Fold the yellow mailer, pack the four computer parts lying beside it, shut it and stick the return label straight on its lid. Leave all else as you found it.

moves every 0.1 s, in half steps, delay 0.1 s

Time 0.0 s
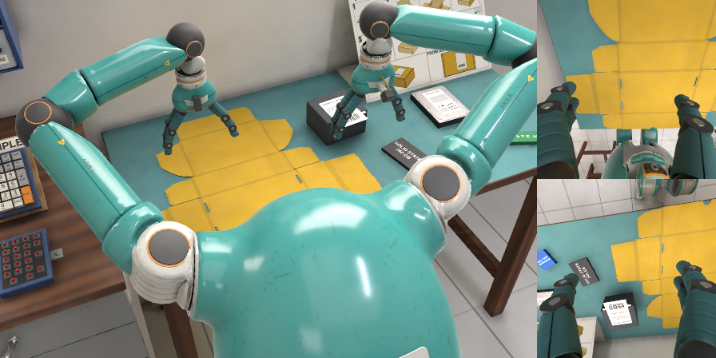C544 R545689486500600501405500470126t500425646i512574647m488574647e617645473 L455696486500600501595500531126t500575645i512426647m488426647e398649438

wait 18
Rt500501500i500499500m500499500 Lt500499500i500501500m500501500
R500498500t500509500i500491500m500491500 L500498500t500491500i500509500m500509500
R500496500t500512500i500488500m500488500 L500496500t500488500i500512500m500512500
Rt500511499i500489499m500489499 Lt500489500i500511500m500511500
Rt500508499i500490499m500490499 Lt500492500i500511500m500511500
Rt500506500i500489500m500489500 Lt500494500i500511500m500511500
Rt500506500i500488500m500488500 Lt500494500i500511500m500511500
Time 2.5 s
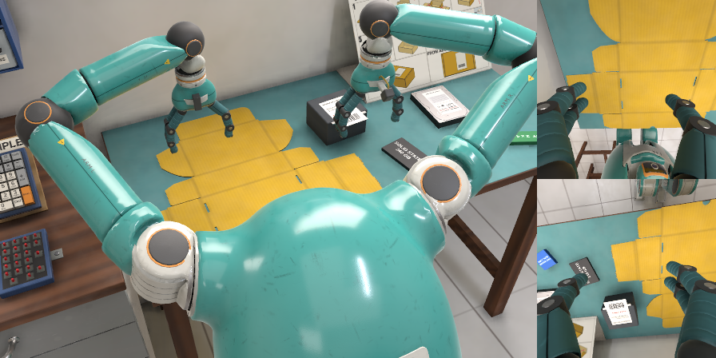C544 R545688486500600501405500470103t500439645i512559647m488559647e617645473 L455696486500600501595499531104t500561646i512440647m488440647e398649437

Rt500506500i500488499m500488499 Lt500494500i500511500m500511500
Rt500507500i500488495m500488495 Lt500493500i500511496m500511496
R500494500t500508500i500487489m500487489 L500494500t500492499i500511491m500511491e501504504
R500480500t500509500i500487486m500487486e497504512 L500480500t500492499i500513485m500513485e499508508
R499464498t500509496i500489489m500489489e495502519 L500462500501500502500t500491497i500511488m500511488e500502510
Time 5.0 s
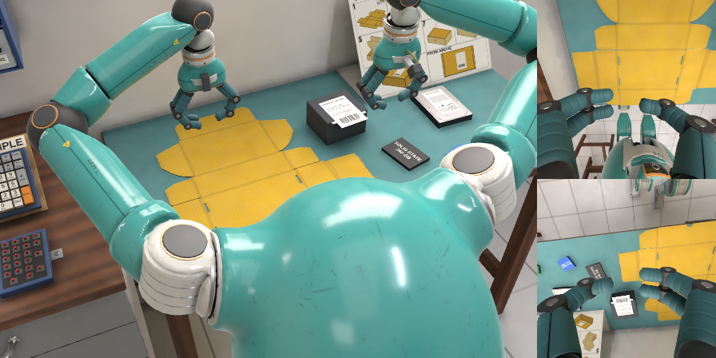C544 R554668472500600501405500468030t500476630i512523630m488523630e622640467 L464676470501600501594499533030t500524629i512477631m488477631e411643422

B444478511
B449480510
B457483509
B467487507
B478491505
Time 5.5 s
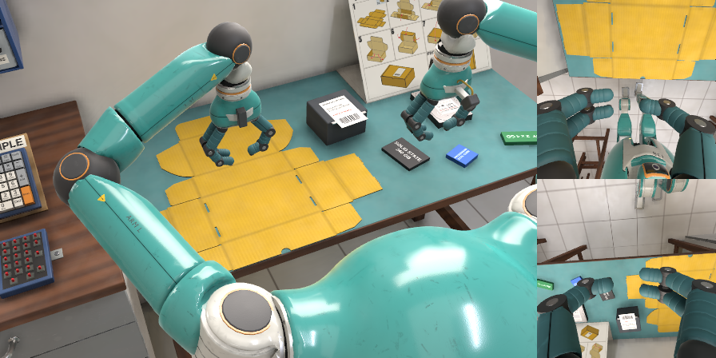C544 R570668449499600501407500464030t500476630i512523630m488523630e639640448 L481676444500600501593499537030t500524629i512477631m488477631e429643395

B490496502
hold
hold
hold
hold
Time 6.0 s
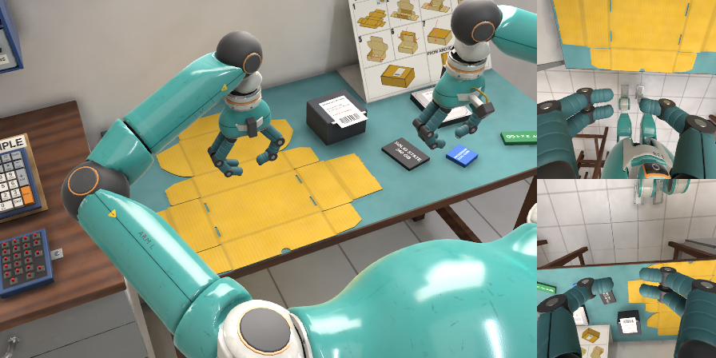C544 R573668446500600501407500463030t500476630i512523630m488523630e642640444 L484676439501600501593499538030t500524629i512477631m488477631e433643389

hold
hold
hold
R479530532e492502506
R461562561e475516520
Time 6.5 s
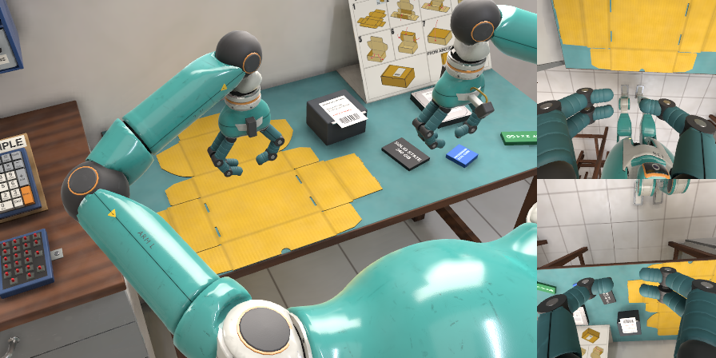C544 R573668446500600501407500463030t500476630i512523630m488523630e642640444 L484676439501600501593499538030t500524629i512477631m488477631e433643389

R454574574e464534528
R452574575500498500500e458540530
R452574575
R455568570500500500500
R473544544
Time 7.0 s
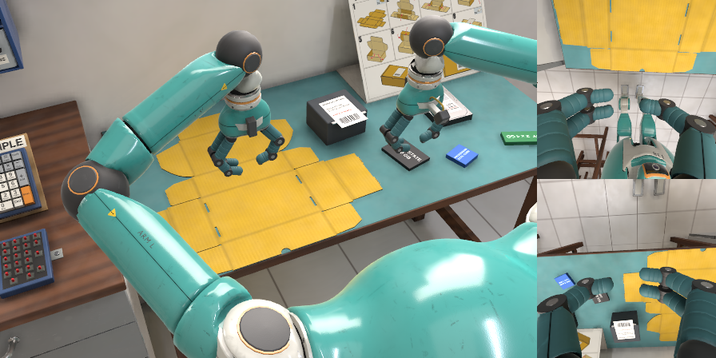C544 R562686464500600500407500462030t500476630i512523630m488523630e633648451 L484676439500600501593499538030t500524629i512477631m488477631e433642389

R489514516
hold
hold
hold
L500502500
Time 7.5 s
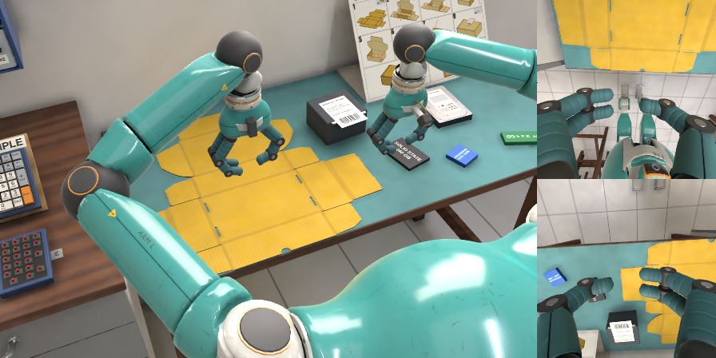C544 R558692470500600500407500463030t500476630i512523630m488523630e629651453 L484676439501600501593499538030t500524629i512477631m488477631e433642389

L506502498500502497500
L513504497499506493500
L519506495499508488500e498496497
L526508495497510487500e496496495
R500500500 L529508492498512484500e495496494
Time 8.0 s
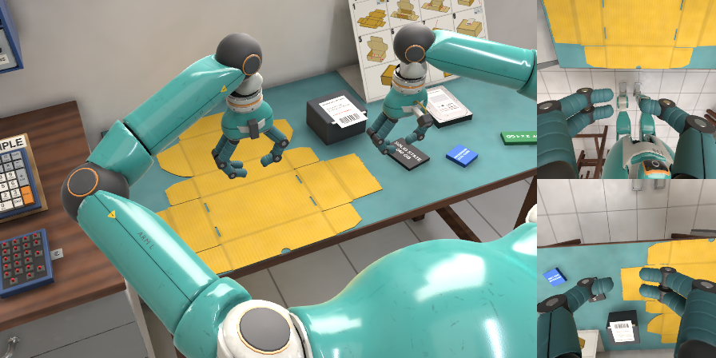C544 R558692470500600500407500463030t500476630i512523630m488523630e629651453 L487677438505600500594495534030t500524629i512477631m488477631e433643388

L538510491500514480500e494496492
L543510487499514476500e494498492
L549508485498516471500e493498491
L553508484498516468500e487502487
L558504483499514463500e487502487
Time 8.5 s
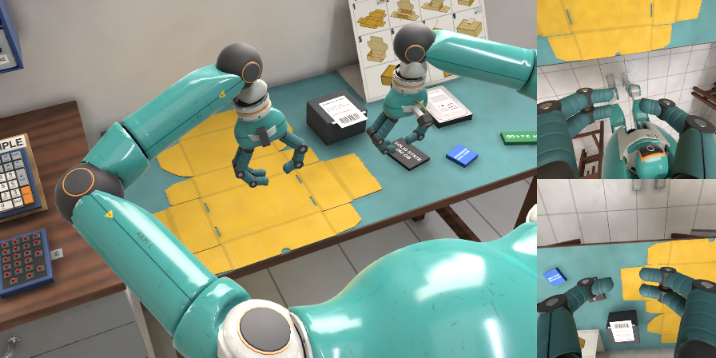C544 R558692470500600500407500463030t500476630i512523630m488523630e629651453 L498679435525597497595477522030t500524629i512477631m488477631e431642387

L559498482499512460500e489496486
L562490482501510459500e488496484
Re502494499 L563488484501506456500e487500483
L563484487502502453500e488502484
L559472495502498450500e489494483
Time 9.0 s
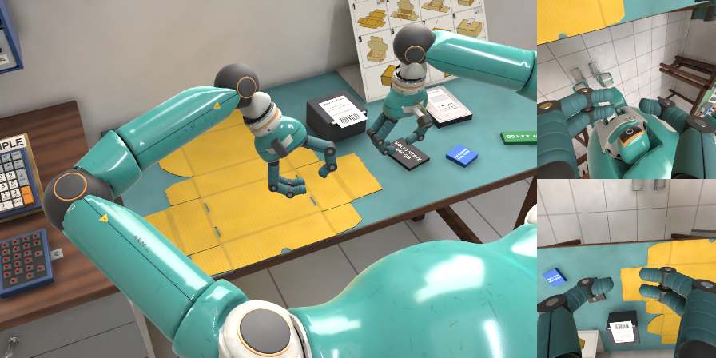C544 R558692470500600500407500463030t500476630i512523630m488523630e629651453 L515678430557582492582444512030t500524629i512477631m488477631e428642383

L551472501502492450500e485502481
L544468511503484452500e488498481
L533468523503478455500e486496478
L521468534505470458500e486500478
L507478545503462462500e486502478
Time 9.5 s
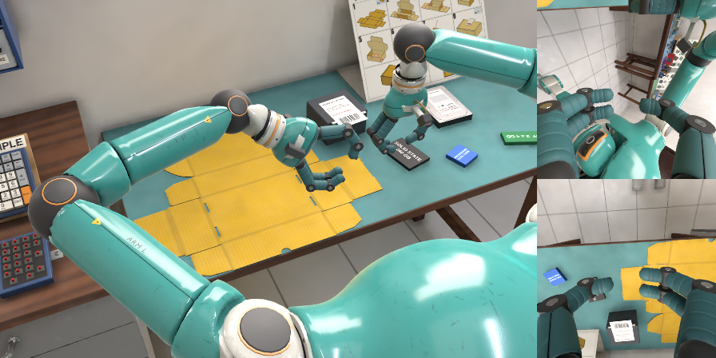C544 R558692470500600500407500463030t500476630i512523630m488523630e629650452 L529669432587549502548414516030t500524629i512477631m488477631e425640378

L490482556501456466500e487496477
L473496564501448472500e486498475
L457506571496442478500e483502475
L444506578483438478500e491502485
L442494583468436469500
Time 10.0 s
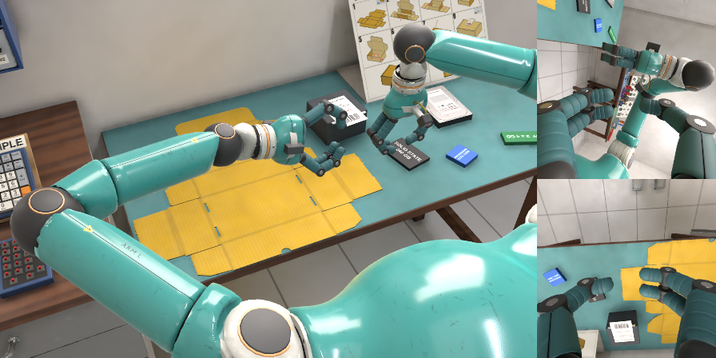C544 R558692470500600500407500463030t500476630i512523630m488523630e629651453 L525665449588523541512405528030t500524629i512477631m488477631e421640372

L447488579458440462500
L445500573451442460500e503504508
L443510564451444462500e505500509
L442526550447446465500e503500508
L444536536447448468500e505502509
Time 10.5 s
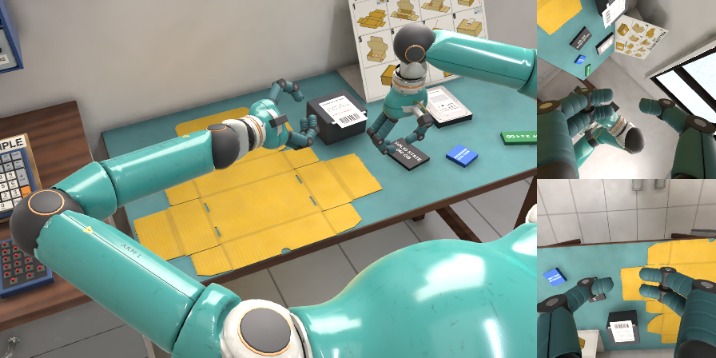C544 R558692470500600500407500463030t500476630i512523630m488523630e629651453 L509665470562523575459427555030t500524629i512477631m488477631e422640373

L448546520444452470500e505504509
L452552507444454473500e505504509
L448556495442452474500
L435552485442446477500
L420546471442442481500e497494492
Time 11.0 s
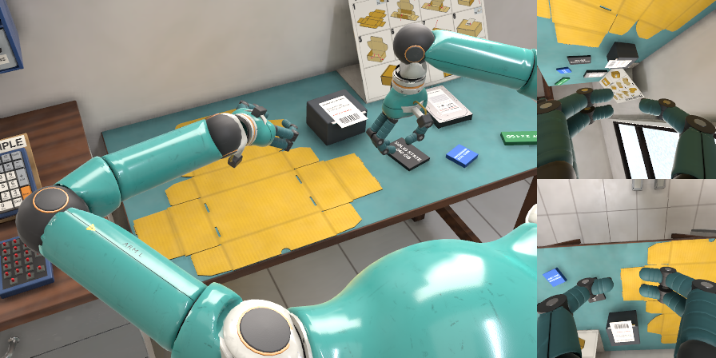C544 R558692470500600500407500463030t500476630i512523630m488523630e629651453 L494679475535551578418475552030t500524629i512477631m488477631e423641375

L414542455446444486500
L417538445450448491500
L427526438452454494500
L439522431454458496500
L449516431456462496500
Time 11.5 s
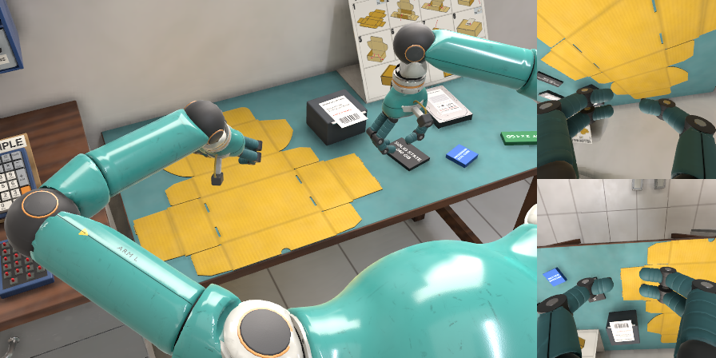C544 R558692470500600500407500463030t500476630i512523630m488523630e629651453 L472691462509583555401504510030t500524629i512477631m488477631e421638370

L458510429459466496500e494500489
L466506433462470497500e495502491
L471502436466474496500
L477500442470478498500
L484494449474482500500
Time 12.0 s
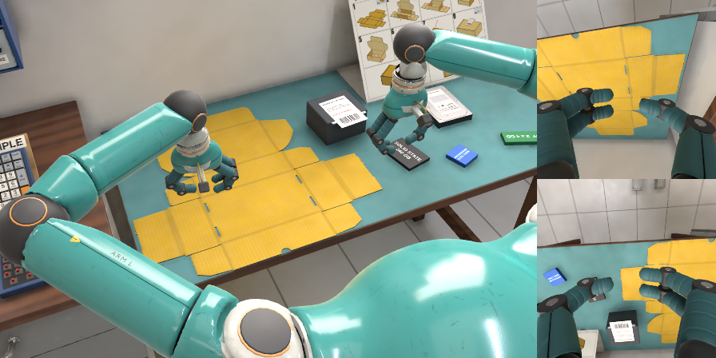C544 R558692470500600500407500463030t500476630i512523630m488523630e629651453 L460694442501597523403506477030t500524629i512477631m488477631e419637366

L487494454476486498500
L489494463479488499500
L492494471484490499500
L496496478490494500500
L497496487493496501500
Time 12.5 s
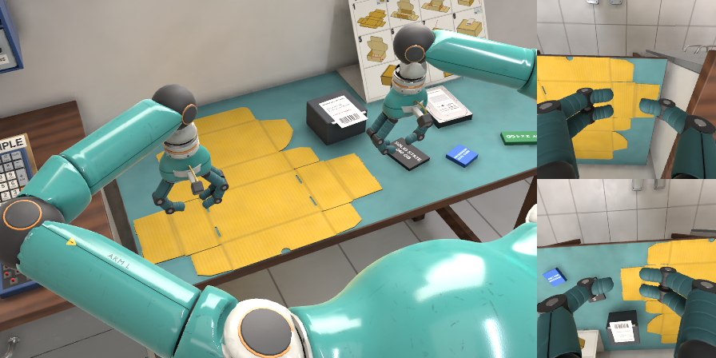C544 R558692470500600500407500463030t500476630i512523630m488523630e629651453 L457692430500600503407501464030t500524629i512477631m488477631e419635364

L498498494
hold
hold
R498504504501500502500 L498504507t500501500i500501500m500501500
R483526531513500507500 L479524534507500502500t500496500i500505500m500505500
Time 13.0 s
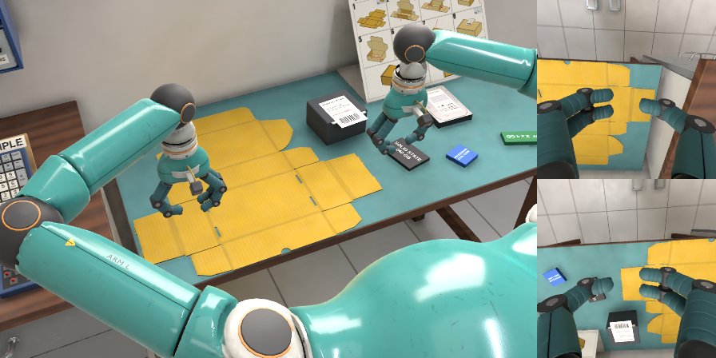C544 R558692470500600500407500463030t500476630i512523630m488523630e629651453 L456692428500600500407500462030t500524629i512477631m488477631e419635364

R467550561526500510500 L459546565515500506500
R458562576533500513500 L452556578518500507500t500496500i500505500m500505500
R458562576534500514500 L450554579518500507500t500497500i500505500m500505500
R459562575534500514500 L450554579521500507500t500497500
R458562576534500514500 L450556582522500508500t500497500
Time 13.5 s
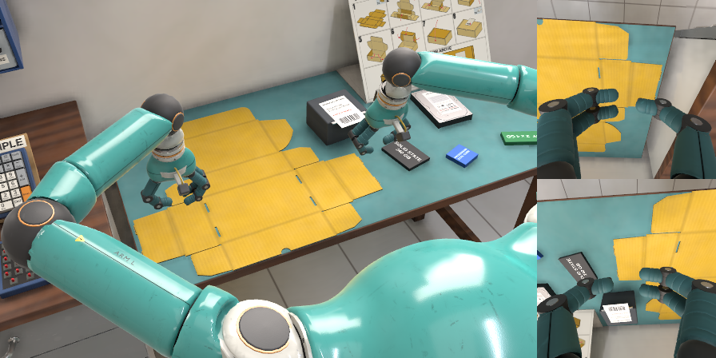C544 R549706488490596524407500463030t500476630i512523630m488523630e627657454 L445704447495599513407500462019t500519630i512483631m488483631e419642369

R458564576534498514500 L448556580520500510500t500500499i500501499m500501499e510532530
R458564576534498514500 L450556579519500508500t500497498i500504498m500504498e513528530
R459562575534500514500 L450556582521500507500t500500499i500501500m500501500
R462560572531500514500 L450556582522500508500t500497499i500502499m500502499
R466558564523500510500 L454560574519500508500t500500501i500498501m500498501
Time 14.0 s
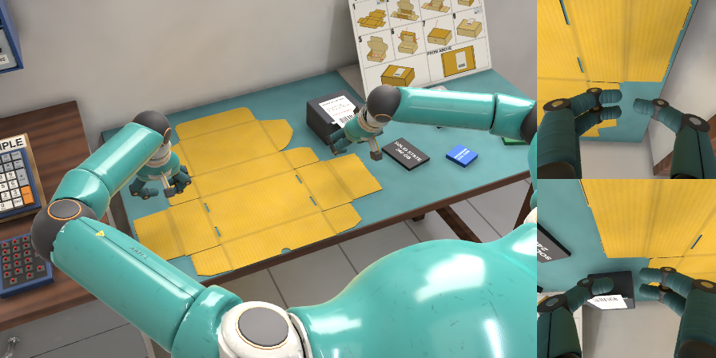C544 R538722509479583552407500462030t500476630i512523630m488523630e621670455 L431720469488595530408501462013t500517628i512487630m488487630e423651378

R471552558515500506500e466530501 L461560563516500508500
R478546550508500504500 L475560542511500504500t500500501
R482538539 L489556519
R488538524 L498548504
R494532512 L500536500
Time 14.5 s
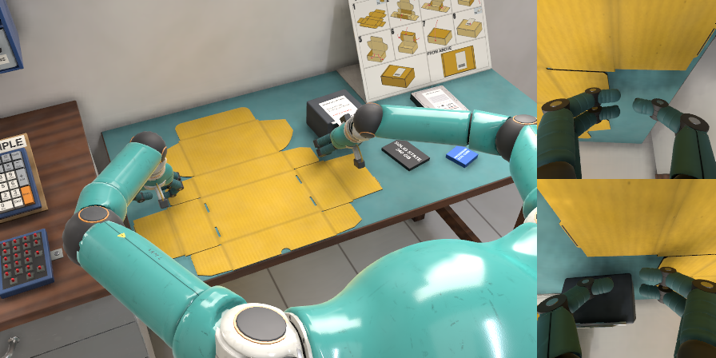C544 R531735522476577559408500462030t500476630i512523630m488523630e612678455 L424736481485591538407501462014t500516629i512485631m488485631e428663386

R498520504 L500522500501500502500
hold
hold
R509506495 L503504488
R520506490 L508504474
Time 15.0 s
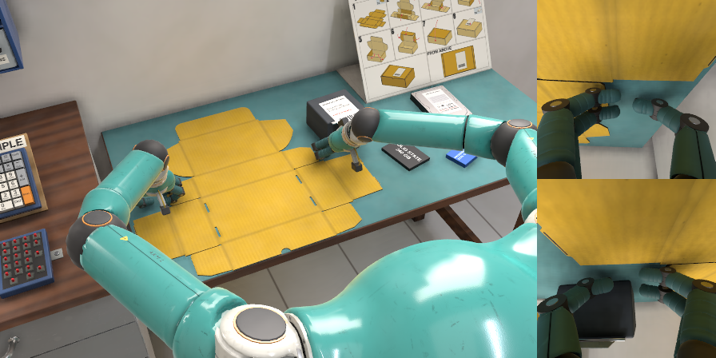C544 R531738523475577559408500462030t500476630i512523630m488523630e610681455 L424739481484591539407500462013t500516629i512486630m488485631e429666386

R532506476i500501502 L520504464501500502500e478484474
R539506462 L531504461i500499502e479482473
R543506457502502499500 L537504459e482486476
R543508457i500500501 L537504459499502498500
R541508455 L538504461i500497502
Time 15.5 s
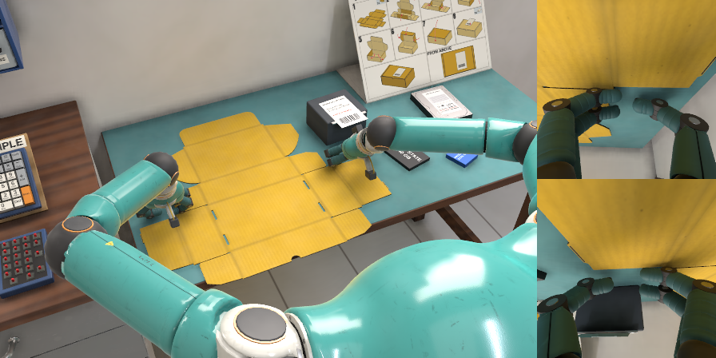C544 R539737515475576560407500463030t500476629i512524631m488523630e620680453 L431739471484590540407500462013t500516629i512487630m488485631e424662380

R541508455i500499501 L538504461i500496503
R543508457499502498500 L538504461
R544508456 L538504461498502501500i500496503
R544508456 L538506458i500496503
R539508459i500499500 L536506462i500496503
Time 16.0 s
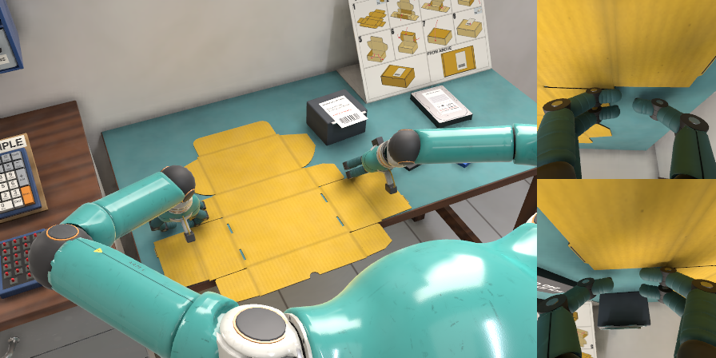C544 R549737504476576560407499463030t500476629i512523631m488523630e632679449 L441739461485590540407500464013t500516629i512486630m488485631e420660374

R525508473 L522506476
R511508489 Li500495503
L502506496
hold
R505500496 L502500499499500498500t500504500i500491502m500496500
R501472492i500500501 L501472507501498494500t500513500i500481502m500488500
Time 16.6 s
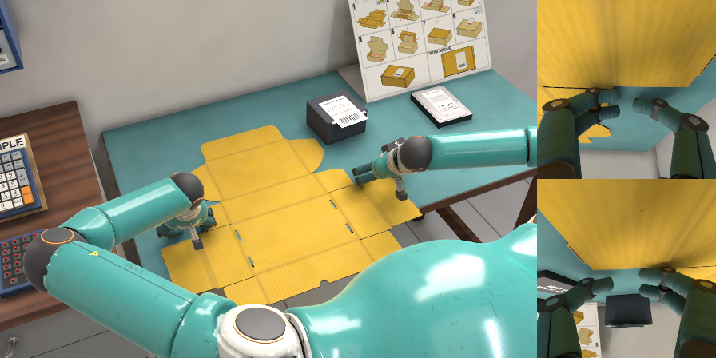C544 R553738500476576560407499463030t500476629i512523630m488523630e638678447 L444739457485590540407500464014t500516629i512485630m488485631e419660372

R492444481e501466507 L496442521505494484500t500516500i500474500m500484500e495470491
R474448454500500503500 L484444555513484462500i500486499
R458478423501500504500 L475474585517474441500i500497498
R449496411502500506500i500500499 L471492603520470428500i500504499
R449502411502500506500 L471494606524468426500t500501500
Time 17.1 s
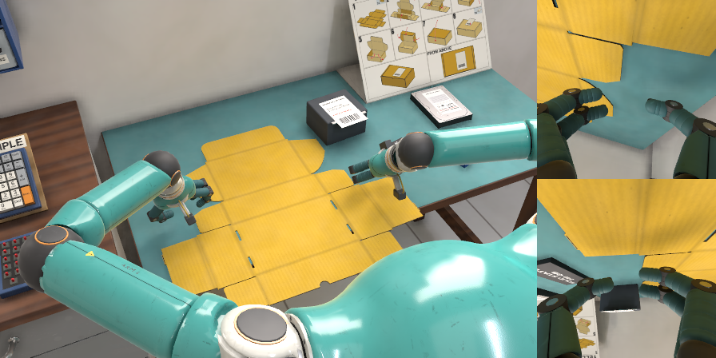C544 R548729489475576560407498463030t500476629i512523631m488523630e636675448 L442729468505589546415528455048t500532629i512464631m488469631e419659372

R453504417501500504500 L473496599523470432500
R456504420499500506500 L473498592522472437500
R455504419499500506500 L482502565517480454500
R453504413501500504500 L492506526
R449502408502498506500 L499502506504496495500
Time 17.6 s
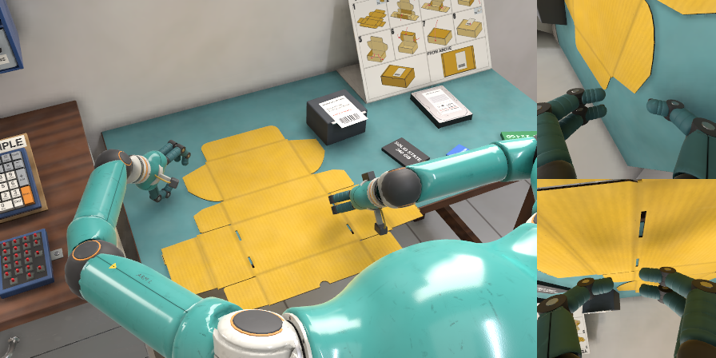C544 R535729467471574561407493463030t500476629i512523630m488523630e624686451 L436728493538565565460575448048t500533629i512468631m488468631e428678382

R449502408502498506500e416544497
R453504413501500504500e413540492
R455504419501500504500
R465512439501500504500 L500502500
R478520462
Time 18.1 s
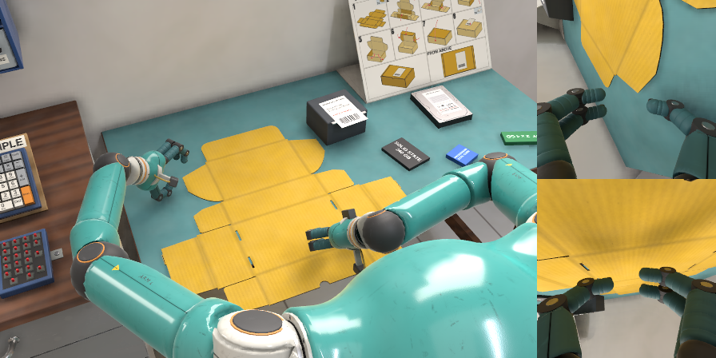C544 R521730443467571562408489463030t500476629i512523630m488523630e601698449 L436728494538563567463577448048t500533629i512468631m488468631e428679382

R488530479
R495536491
R500540497
R502538499
R502528499 L514500505
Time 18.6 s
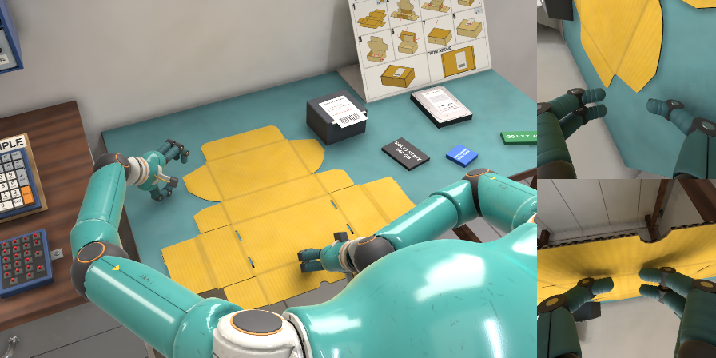C544 R518738437466570562408488463030t500476629i512523630m488523630e597704445 L436728494538564567463577448048t500533629i512468631m488468631e428679382

R500514500 L533500513
Ri500501501 L548500519
L549502520
L549502520e512490519
L549500520
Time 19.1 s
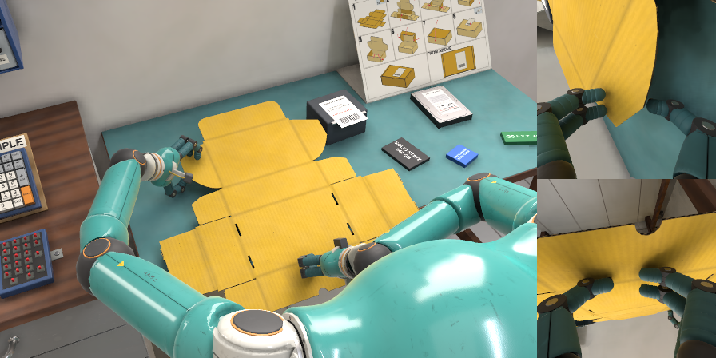C544 R518741437466571562408488463030t500476629i512523630m488523630e598705445 L445728497538563567463577448048t500533629i512468631m488468631e430679384

L537500515
R501502502501500502500
Ri500501502 L501500502
R500502500500500500500
hold
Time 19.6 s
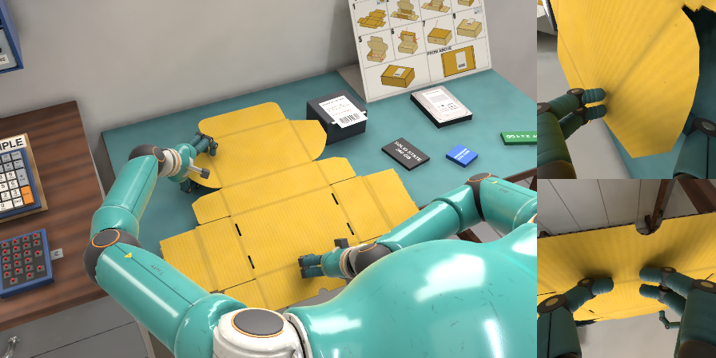C544 R518741437465570562408488463030t500476629i512523630m488523630e598706444 L452728500538563567463577448048t500533629i512468631m488468631e432677387

hold
R494474512
R488450527i500502501e489466521
R478454550i500501500e494458525
R468474570i500500499e503462520
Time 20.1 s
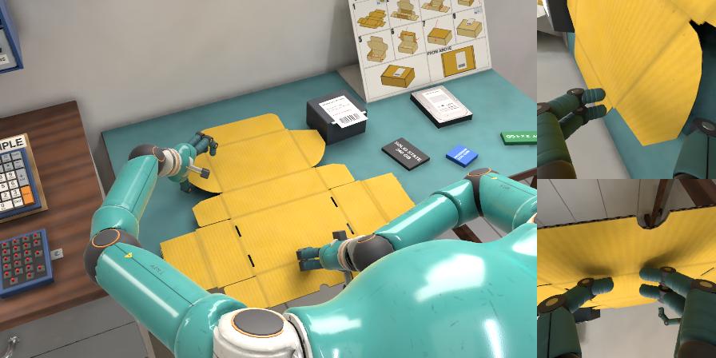C544 R517736439465570562408488463030t500476629i512523632m488523630e597702447 L452728500538563567463577448048t500533629i512468631m488468631e432677387

R462486585e505466516
R463494589e505470514
R473510566
R485526537
R494538515
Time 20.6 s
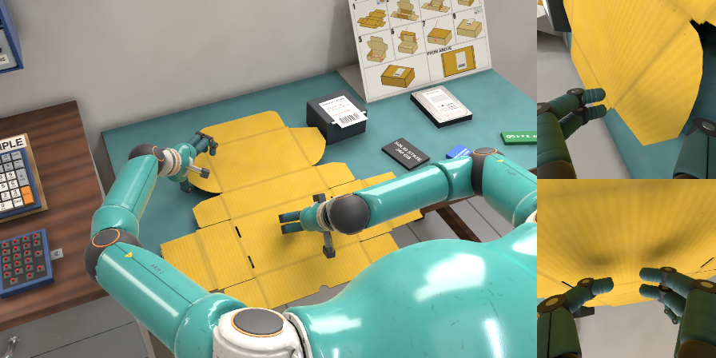C544 R508733460466570562408488463030t500476629i512523631m488523630e598694451 L452728500538563567463577448048t500533629i512468631m488468631e432677387

R498540504 L502496499501502502500
R502530499i500500501 L505474491510510503500
R506522498 L508450481518520504500
Ri500501504 L511442471523526507500t500499500
L514440466527528509500
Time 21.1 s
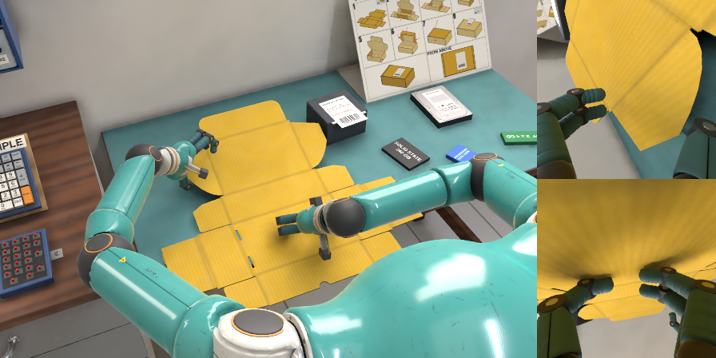C544 R507738462464569562408487462029t500476629i512522628m488523630e598697449 L454723498542559568458580457049t500534630i512468631m488468631e429677384

Ri500502505 L518444461529530511500
L518448458528530514500t500498499
Ri500502506 L520454454527530515500
L519458450525530513500e475498458
Rt500500501i500503507 L520462447525530513500t500498500
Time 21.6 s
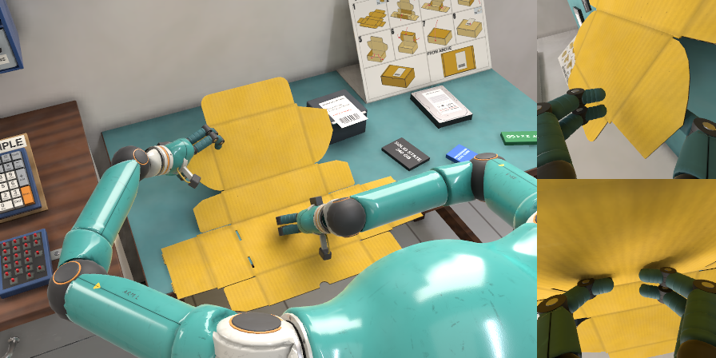C544 R507738462464570562408486462029t500476629i512522628m488523630e599697449 L458708487555547569441580492049t500534630i512468631m488468631e421678372

L521468446524530514500
Ri500504507 L522474443524528514500t500498500
L522478440525528513500t500497500
R504524499t500500499 L522484437525528513500
Ri500505506 L522490437528528514500t500498500e489512456
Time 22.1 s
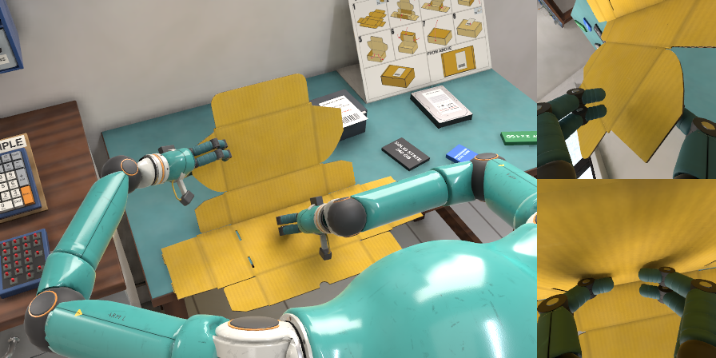C544 R507738462464570562408486462029t500476630i512522629m488523630e599697450 L464699471567539563433569527049t500534631i512468631m488468631e416680360

R504524499501500494500i500506507 L523496439525526513500t500498501
L523500439524522514500
Ri500507507 L522506437525520516500
L523512439525520516500t500499500
Ri500508507 L520516444523518513500e496510455
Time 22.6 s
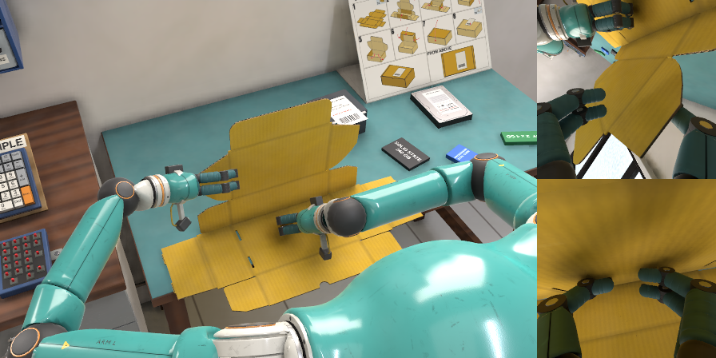C544 R507737462464570562409486462029t500476629i512521630m488523630e599697450 L471698453575535556434549557048t500533632i512468631m488468631e413683347

L518520448521516514500
L516524452518514514500
Ri500509507 L516528455520514512500
L516534455520514512500
Ri500509508 L516536455520512512500t500500499
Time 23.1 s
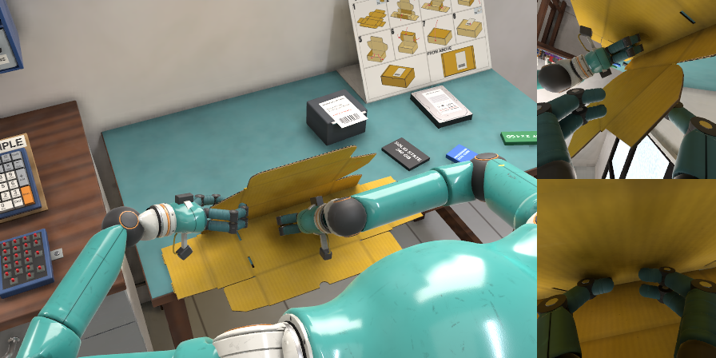C544 R507737462464570562409486462029t500476629i512522630m488523630e599697450 L476704439578534552439526574048t500533632i512468631m488468631e413687335

L514534459519512511500t500501500e506514465
Ri500510508 L510526470513510507500
L490492510495498496500t500499500
L467460549476486486500
L440452559468480482500
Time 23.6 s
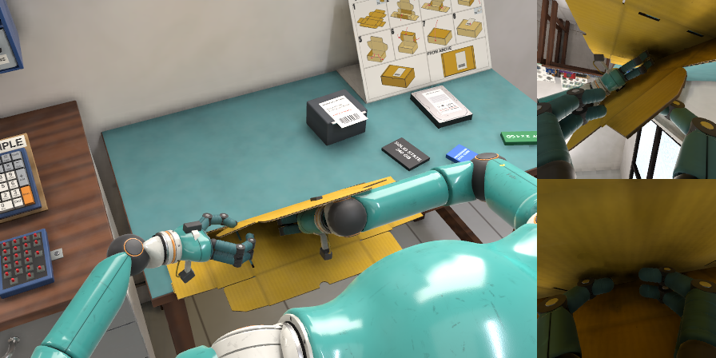C544 R507737462464570562408486462029t500476629i512522630m488523630e599697450 L478709431579533551443513581050t500535632i512468631m488468631e414690329

L420462550470480480500e490468530
Ri500511507 L408470541472482481500e493472523
L411476536477484483500e496478521
L446486522484490489500t500500499e498488514
L482496509t500500498
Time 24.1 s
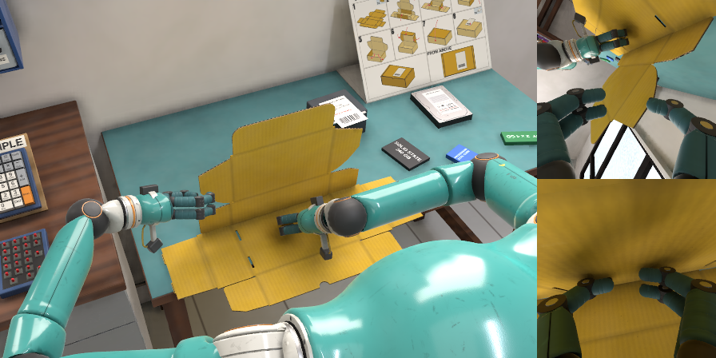C544 R507737462464570562408486462029t500476629i512522630m488523630e599696450 L458699443577534555436543563048t500533632i512468631m488468631e412682337

Ri500512508
hold
hold
hold
L497504502
L496504505
